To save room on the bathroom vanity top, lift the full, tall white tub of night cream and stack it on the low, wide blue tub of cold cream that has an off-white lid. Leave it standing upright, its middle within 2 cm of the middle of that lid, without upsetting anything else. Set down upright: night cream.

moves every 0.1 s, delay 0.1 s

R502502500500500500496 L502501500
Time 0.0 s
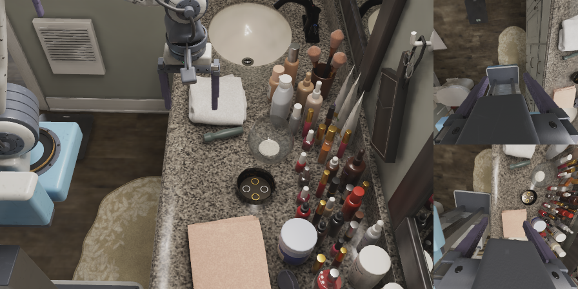C554 R489663397500600500600500497080e429570382 L389657464500600500600500498080e346579410

R507504496501502499500
R516508489503506498500
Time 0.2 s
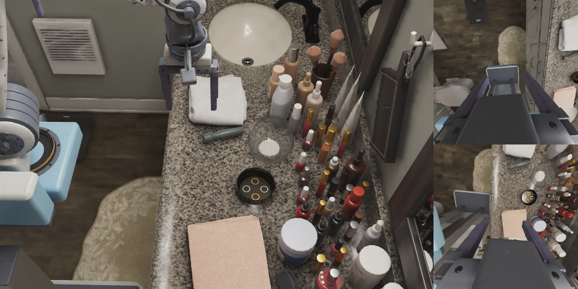C554 R489663397500600500600500497076e430570382 L389657464500600500600500497080e346579410

R529514479505512497500
R540519471506517495500
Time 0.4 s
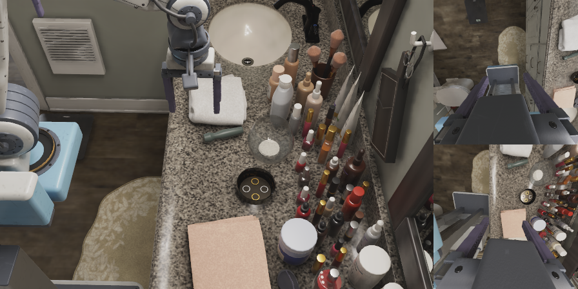C554 R494666393503600504599498489076e432571381 L389657464500600500600500497080e346579410

R547522466507520494500
R551523462508521493500
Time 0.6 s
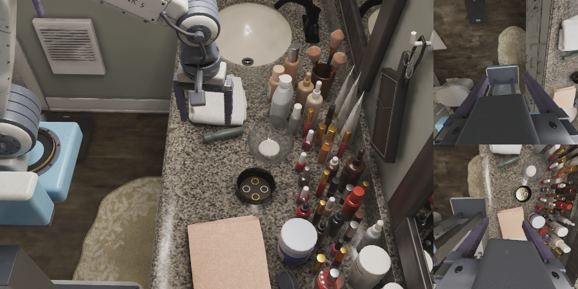C554 R500668389506600506598496480076e437572380 L389657464500600500600500497080e346579410

R552524461508522492500
R553524460508522492500
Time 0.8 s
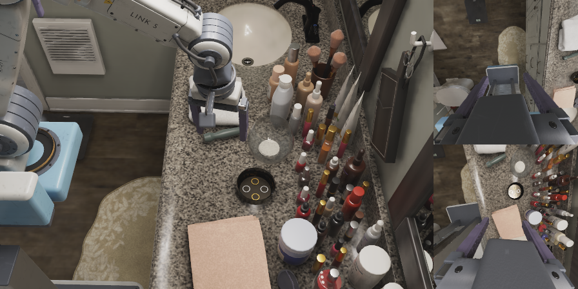C554 R510673381512599511593493465076e443575377 L389657464500600500600500498080e346579410

R553524460508522492500
R552524459508522492500
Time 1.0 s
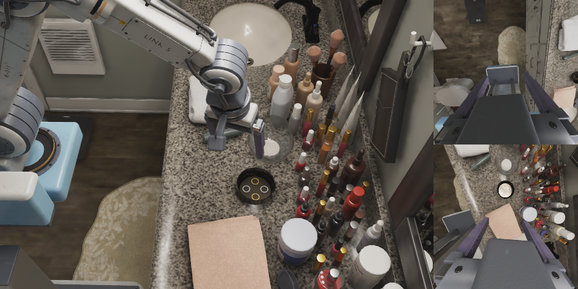C554 R519677374518597514588491453076e449578374 L389657464500600500600500498080e346579410

R553525460508522492500
R553525460509522492500
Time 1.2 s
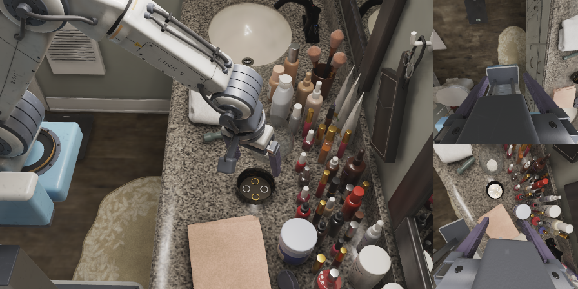C554 R525680369522596516583490444076e455581370 L389657464500600500600500497080e346579410

R553526461509522493500
R554527461508522493500
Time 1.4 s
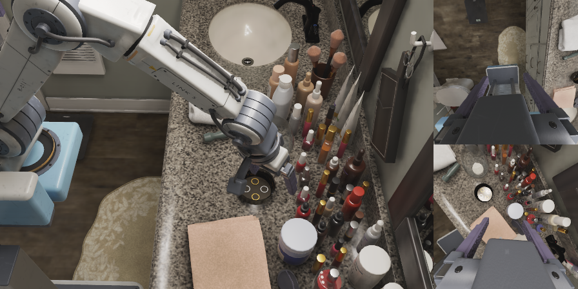C554 R534684363528594518574490434076e461586366 L389657464500600500600500497080e346579410

R554529463508522492500
R554530465508522492500
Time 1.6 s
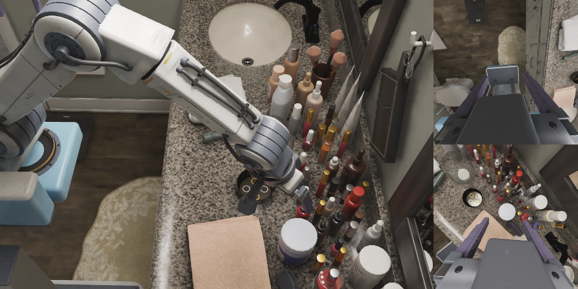C554 R542689357534592518565491425076e467591362 L389657464500600500600500497080e346579410

R554532466509523492500
R555534469509523492500
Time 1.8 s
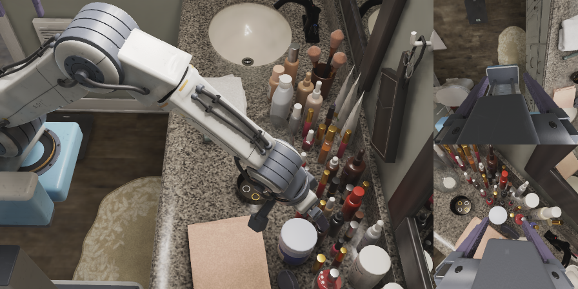C554 R551694351540590518554492416076e472598358 L389657464500600500600500497080e346579410

R555537472509522492500
R556540476508522492500
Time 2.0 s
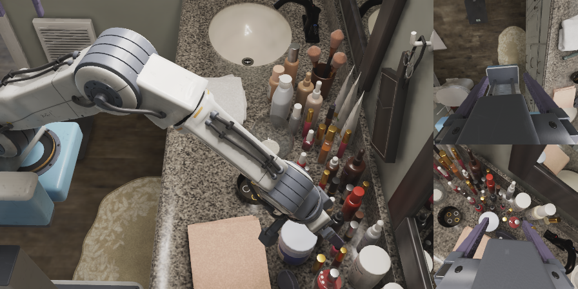C554 R559699346546587517543495410076e477606355 L389657464500600500600500497080e346579410

R555542481508520493500
R552545488506516494500
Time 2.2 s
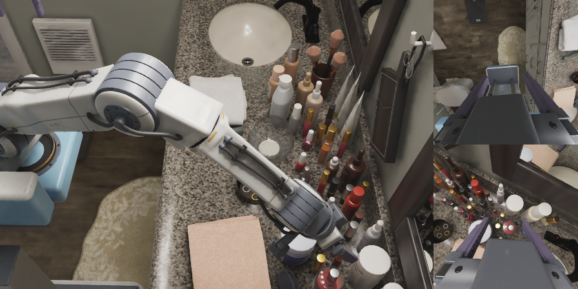C554 R570708342553584514529498404076e482615353 L389657464500600500600500497080e346579410

R545542494505511496500
R535536499
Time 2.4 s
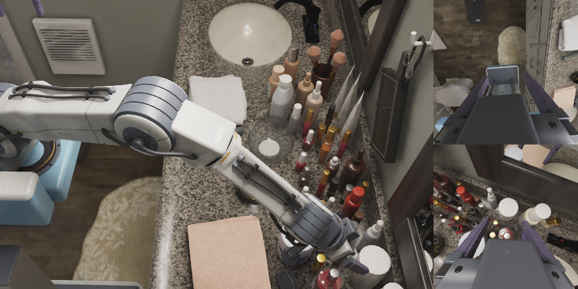C554 R576715341555582513523500403076e486624352 L389657464500600500600500497080e346579410

R524525501
R515514502
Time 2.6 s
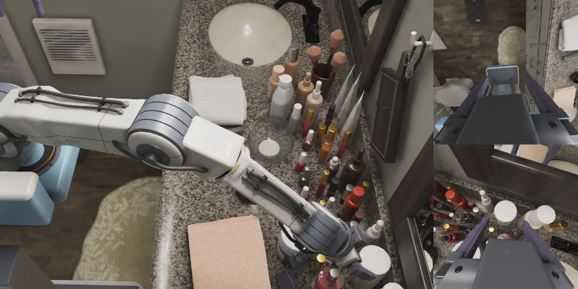C554 R579718341556582513522500402076e488631352 L389657464500600500600500497080e346579410

R510506501500500499500
hold
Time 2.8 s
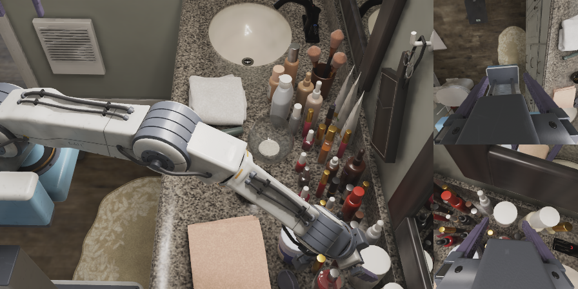C554 R580719341556582513522500402076e488633353 L389657464500600500600500497080e346579410

hold
hold
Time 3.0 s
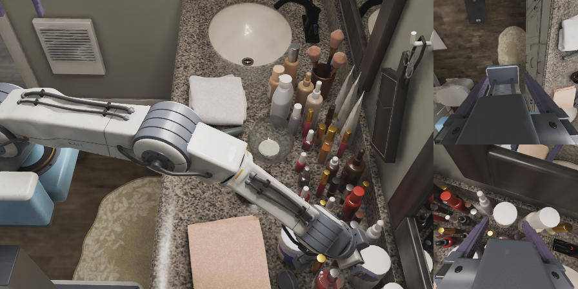C554 R580719341556582512521500402076e488633353 L389657464500600500600500497080e346579410

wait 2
R507502500
R507503500
hold
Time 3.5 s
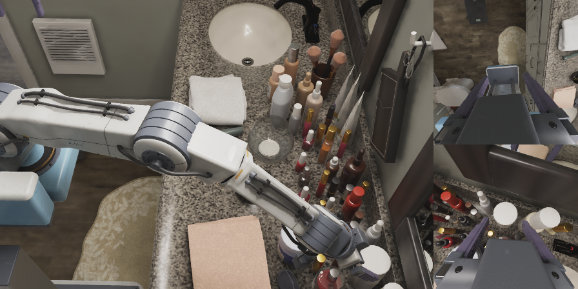C554 R580720341556582512522500402076e488633353 L389657464500600500600500497080e346579410

hold
hold
